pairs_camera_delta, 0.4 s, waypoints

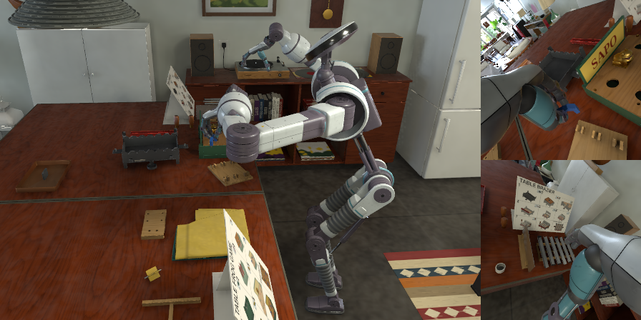R 93 -555 2469, -1 89 46, -83 -26 49, 119, tips 22 -30 142, 30 146 143, 6 147 144. L -130 -121 1974, -3 88 48, 95 18 -27, 7, tips 22 -44 153, 35 -72 154, 8 -72 154. Base. Camera 1069, 1 -88 -47

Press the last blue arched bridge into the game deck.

R: position x=+0 y=+0 z=+0 rotation rx=-0.1 ry=-0.1 rz=+0.1 thumb thumb_x=+0 thumb_y=+0 thumb_z=+0 index index_x=+0 index_y=+0 index_z=+0 middle middle_x=+0 middle_y=+1 middle_z=+0 | L: position x=+62 y=-52 z=+125 rotation rx=-0.2 ry=-16.9 rz=-8.7 grip=-7 thumb thumb_x=+5 thumb_y=-35 thumb_z=-16 index index_x=-4 index_y=+18 index_z=-8 middle middle_x=+0 middle_y=+16 middle_z=-9 | base forward=+0 left=+0 turn_left=+0.0
